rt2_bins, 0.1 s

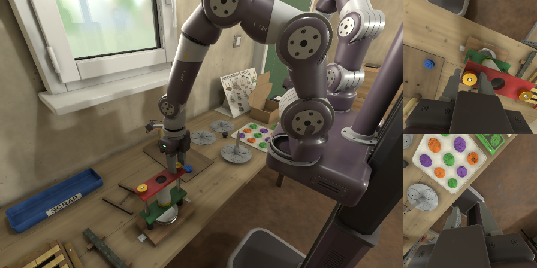R 248 -327 273, 0 0 -100, -60 -80 0, 42. L 359 334 218, 0 0 -100, -16 99 0, 39. Base. Camera -40 661 666, 56 -63 -53, -74 -67 1

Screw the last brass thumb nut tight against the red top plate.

0 128 128 128 128 128 128 140 128 128 128 128 128 128 148 128 128 128
